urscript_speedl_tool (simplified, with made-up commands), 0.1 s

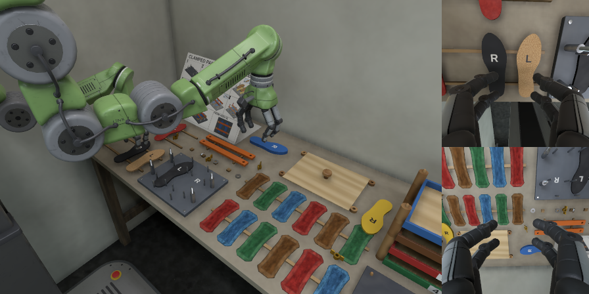R 102 469 724, 0 100 0, -74 0 67, 58, tips 18 -37 147, 18 37 147, -18 37 147, -18 -37 147. L -330 618 898, 1 100 -1, 74 -1 -67, 56, tips 18 36 146, 18 -36 147, -18 -36 147, -18 36 147. Base. Camera 709, -1 59 81, 100 1 0

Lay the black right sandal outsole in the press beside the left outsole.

right: speedl(in_tool([0.000, 0.000, 0.000, 0.00, 0.00, 0.00]), a=5)
right: rq_move(138)
right: set_thumb([0.000, 0.000, 0.000])
right: set_index([0.000, 0.000, 0.000])
right: set_middle([0.000, 0.000, 0.000])
right: set_ring([0.000, 0.000, 0.000])
left: speedl(in_tool([-0.007, -0.157, 0.118, 0.00, 0.00, 0.00]), a=5)
left: rq_move(141)
left: set_thumb([0.000, 0.000, 0.000])
left: set_index([0.000, 0.000, 0.000])
left: set_middle([0.000, 0.000, 0.000])
left: set_ring([0.000, 0.000, 0.000])
set_base([0.000, 0.000, 0.00])
